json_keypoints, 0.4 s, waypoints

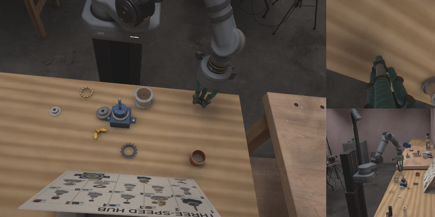R 379 378 72, 0 0 -100, 94 -35 0, 28. Base. Camera 868 162 795, -52 9 -85, -3 99 12
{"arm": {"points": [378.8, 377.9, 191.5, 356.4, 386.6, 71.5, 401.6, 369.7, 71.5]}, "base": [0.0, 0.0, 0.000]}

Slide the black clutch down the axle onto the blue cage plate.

{"arm": {"points": [411.8, 250.7, 255.1, 392.2, 261.6, 135.0, 431.5, 238.1, 135.2]}}
